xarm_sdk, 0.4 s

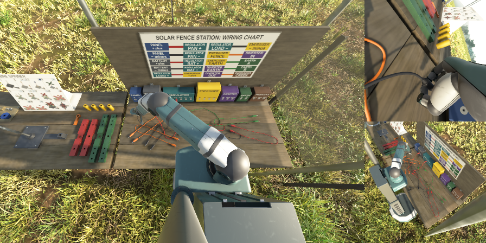R 501 529 19, 34 -9 -94, 25 97 -1, 0, tips 19 41 106, 20 50 107, 7 45 63. Base. Head 0 64. Camera 2 174 899, 44 0 -90, 0 -100 0
arm.set_servo_cartesian([501.1, 529.2, 18.7, -179.5, 20.4, 165.8])
arm.set_gripper_position(0)
arm.move_thumb(18.6, 40.6, 106.2)
arm.move_index(19.7, 49.5, 107.1)
arm.move_middle(6.6, 45.3, 62.5)
base.move(0.0, 0.0, 0.0)
head.move(0.1, 63.9)

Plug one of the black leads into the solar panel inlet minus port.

arm.set_servo_cartesian([499.8, 530.8, 1.9, -180.1, 20.1, 165.0])
arm.move_thumb(19.6, 51.6, 100.2)
arm.move_index(21.7, 40.5, 101.0)
arm.move_middle(6.6, 45.0, 62.4)
